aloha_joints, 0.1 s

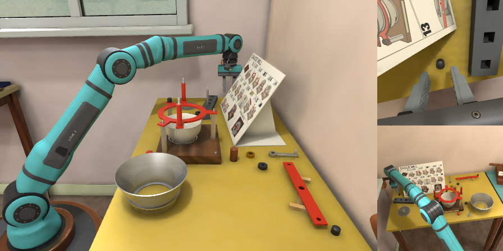R joints 23 38 54 0 89 -53, 935 -375 66, 0 0 -100, -50 87 0, 33. Base. Camera -187 -900 455, 74 51 -43, 56 -83 -2
[0.406, 0.655, 0.939, 0.001, 1.545, -0.930, 0.30, 0.000, 0.000, 0.000]

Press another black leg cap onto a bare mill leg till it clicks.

[0.407, 0.651, 0.954, 0.003, 1.530, -0.931, 0.30, 0.000, 0.000, 0.000]
